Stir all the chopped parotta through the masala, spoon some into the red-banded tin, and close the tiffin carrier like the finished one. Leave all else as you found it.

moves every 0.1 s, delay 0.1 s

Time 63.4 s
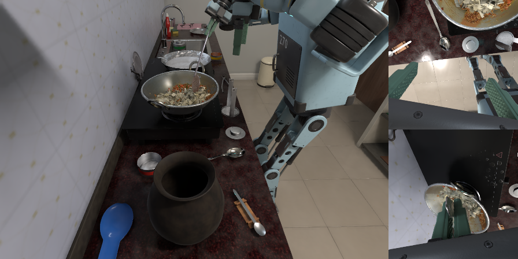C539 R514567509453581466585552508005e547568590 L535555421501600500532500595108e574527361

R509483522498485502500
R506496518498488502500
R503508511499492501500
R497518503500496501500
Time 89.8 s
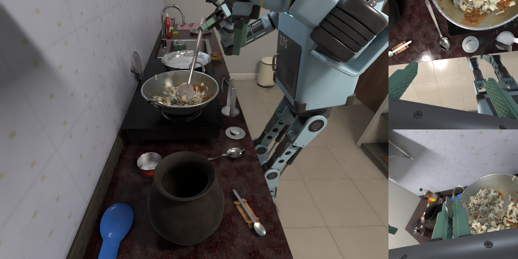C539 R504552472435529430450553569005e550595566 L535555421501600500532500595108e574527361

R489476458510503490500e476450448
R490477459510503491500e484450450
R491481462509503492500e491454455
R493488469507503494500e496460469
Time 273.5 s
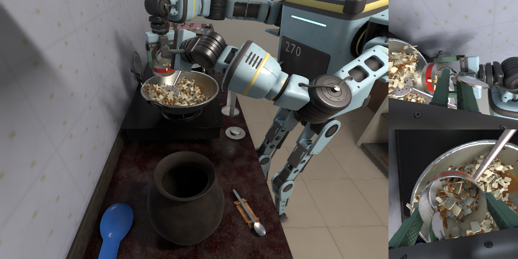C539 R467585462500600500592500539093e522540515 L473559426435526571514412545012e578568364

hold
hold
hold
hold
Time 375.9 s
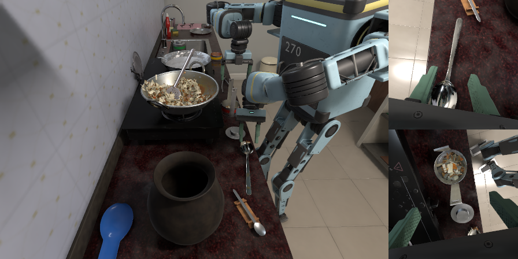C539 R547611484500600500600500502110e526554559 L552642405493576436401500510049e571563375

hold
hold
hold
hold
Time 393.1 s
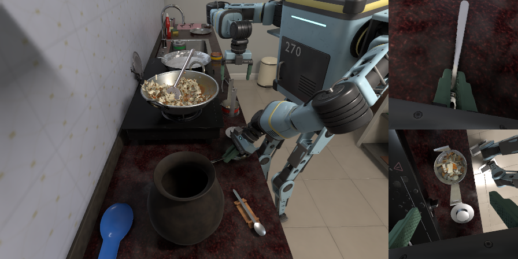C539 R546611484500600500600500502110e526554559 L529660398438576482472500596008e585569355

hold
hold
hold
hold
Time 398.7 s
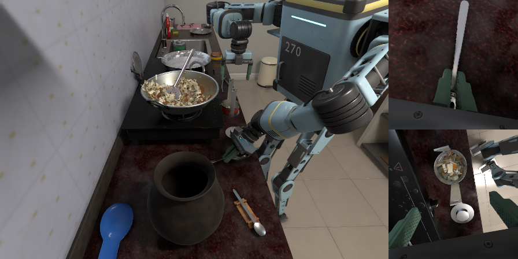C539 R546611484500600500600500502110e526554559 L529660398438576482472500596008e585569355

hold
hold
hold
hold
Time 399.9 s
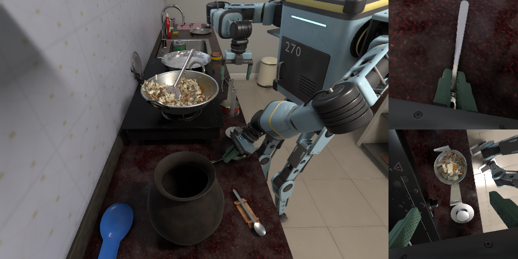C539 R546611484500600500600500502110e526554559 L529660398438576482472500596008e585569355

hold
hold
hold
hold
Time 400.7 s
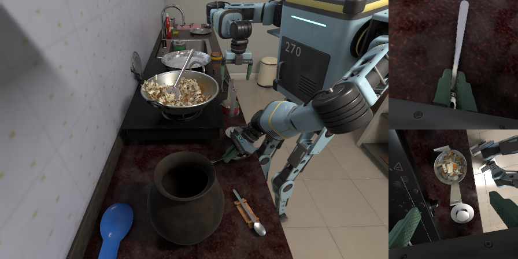C539 R546611484500600500600500502110e526554559 L529660398438576482472500596008e585569355

hold
hold
hold
hold
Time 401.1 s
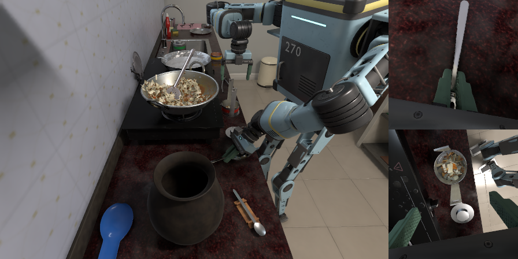C539 R546611484500600500600500502110e526554559 L529660398438576482472500596008e585569355

hold
hold
hold
hold
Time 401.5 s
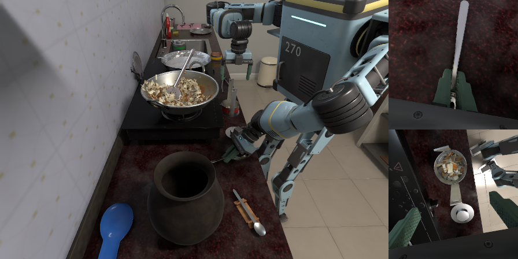C539 R546611484500600500600500502110e526554559 L529660398438576482472500596008e585569355

hold
hold
hold
hold
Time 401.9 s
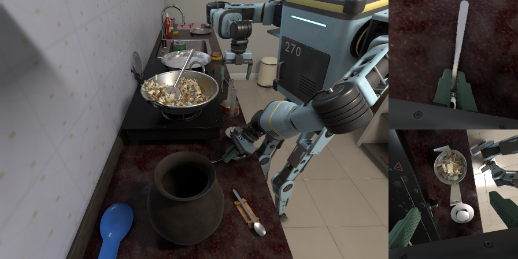C539 R546611484500600500600500502110e526554559 L529660398438576482472500596008e585569355

hold
hold
hold
hold
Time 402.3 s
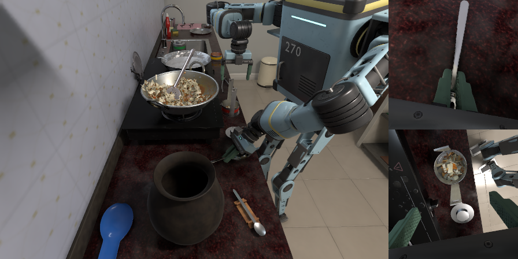C539 R546611484500600500600500502110e526554559 L529660398438576482472500596008e585569355

hold
hold
hold
hold
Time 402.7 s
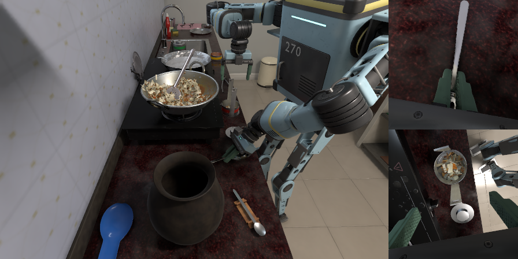C539 R546611484500600500600500502110e526554559 L529660398438576482472500596008e585569355

hold
hold
hold
hold
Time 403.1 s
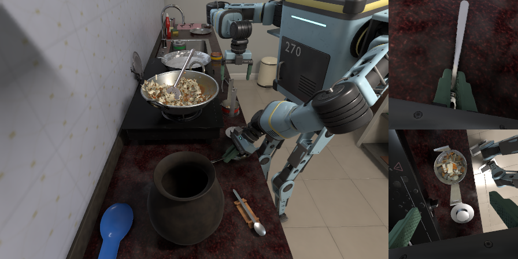C539 R546611484500600500600500502110e526554559 L529660398438576482472500596008e585569355

hold
hold
hold
hold
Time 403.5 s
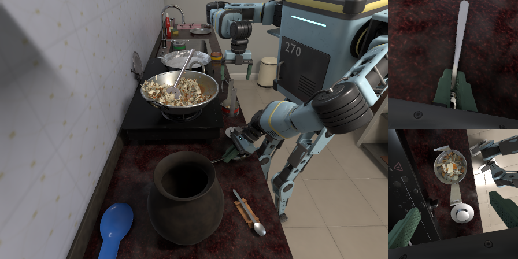C539 R546611484500600500600500502110e526554559 L529660398438576482472500596008e585569355

hold
hold
hold
hold
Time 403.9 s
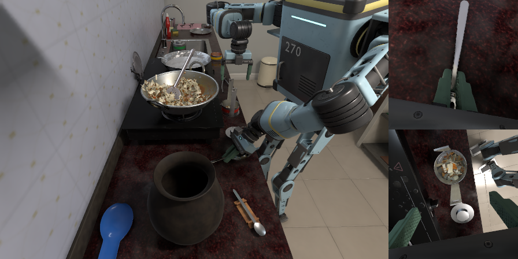C539 R546611484500600500600500502110e526554559 L529660398438576482472500596008e585569355

hold
L500500500500500500526e498496502
hold
hold
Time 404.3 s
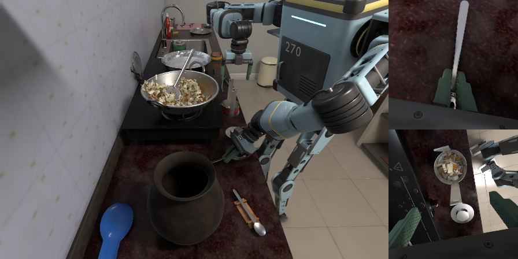C539 R547611484500600500600500502110e526553559 L529661398438577482472500596014e585568355

hold
L500498500
L502490501
L505480501
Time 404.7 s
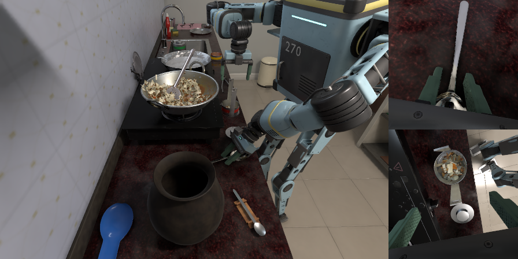C539 R546611484500600500600500502110e526553559 L529660398438577482472500596034e585568355

L508468502
L511459502501499500505
L511457501503493499500
L508461500505487498506
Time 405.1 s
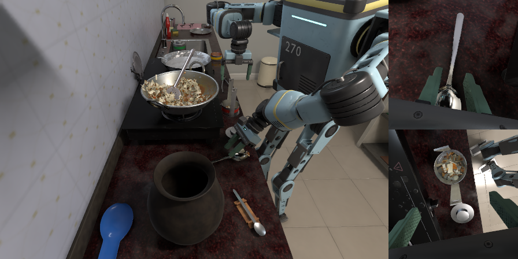C539 R546611484500600500600500502110e526553559 L532647399438576482472499596039e587559351

L505468499507483498500e501482497
L503475497507480498505
L502478497508479498500
L502479497508480498506
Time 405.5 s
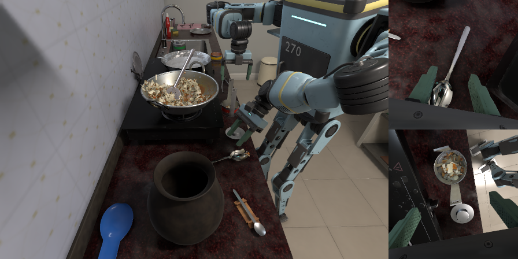C539 R547611484500600500600500502110e526554559 L535632399445580476449491586050e588551349

L502479497508480498500
L502478498508479498506
L502478498508479498500
L503479498508480498506
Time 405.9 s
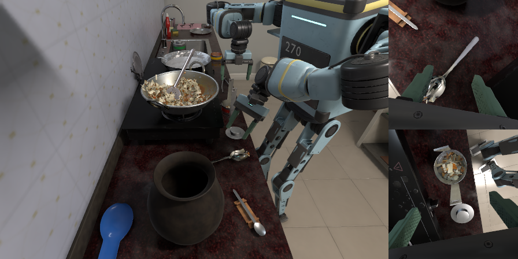C539 R547611484500600500600500502110e526553559 L536623398456585471425483564062e589548349

L503480498508480498500
L503479498508480498506
L502478499508479498500e501489500
L502478499508479498505
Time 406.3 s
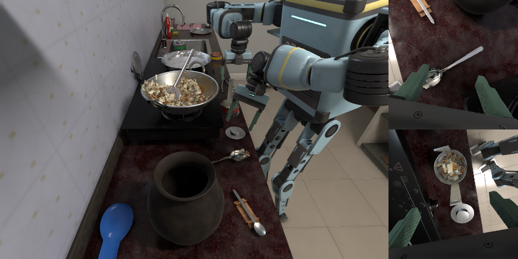C539 R547611484500600500600500502110e526553559 L538613397468590470409479535074e589546348

L503479499508480498500
L503480499508480498506
L502478499508480498500
L502478499508479498506
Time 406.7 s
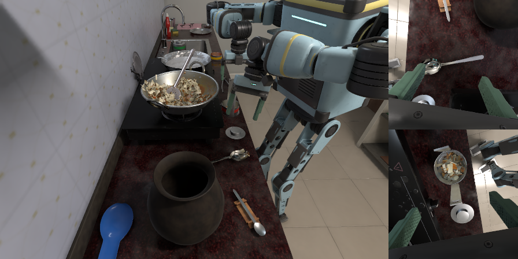C539 R546611484500600500600500502110e526553559 L539604397480594474402480502085e590542347

L503478500508479498500
L503479500508480498506
L502479500508480498500
L502479500508480498506
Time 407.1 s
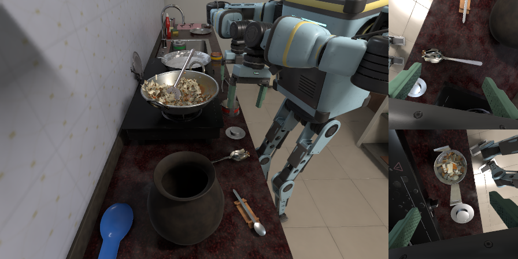C539 R546611484500600500600500502110e526553559 L540594397490598481406484468097e592539346

L502478500508479498500
L502477501509479498505e505490497
L501479501508481498500e505490498
L501483500506484498500
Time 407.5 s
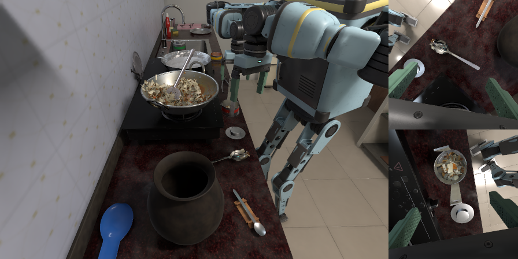C539 R546611484500600500600500502110e526554559 L541584397497600493421493439108e594535345

L501487500505488499500
L501493500503492499500
hold
hold
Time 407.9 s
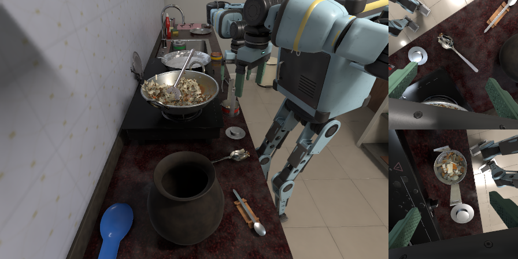C539 R547611484500600500600500502110e526554559 L541578397500600500434500425108e596534345

hold
hold
L500500500
hold
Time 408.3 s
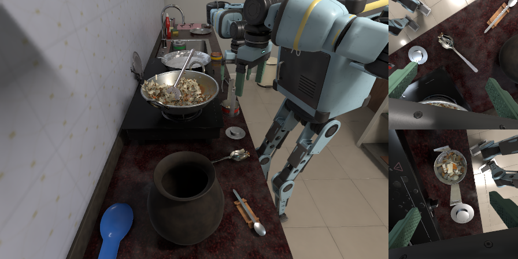C539 R546611484500600500600500502110e526553559 L541578397500600500435500424108e596533345

hold
hold
hold
hold
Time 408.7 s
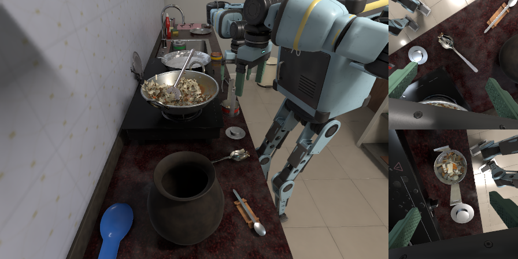C539 R546611484500600500600500502110e526553559 L541577397500600500434500424108e595533345

hold
hold
hold
hold
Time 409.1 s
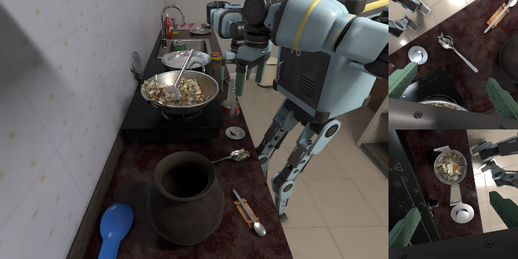C539 R546611484500600500600500502110e526553559 L541577397500600500434500424108e595533345

hold
hold
hold
B498498498
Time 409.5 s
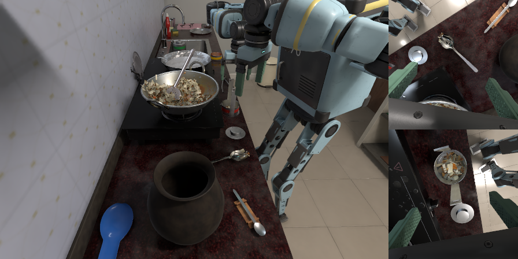C539 R546611484500600500600500502110e526553559 L541577397500600500434500424108e595533345

B494493493
B488486487
B483479482
B479474477
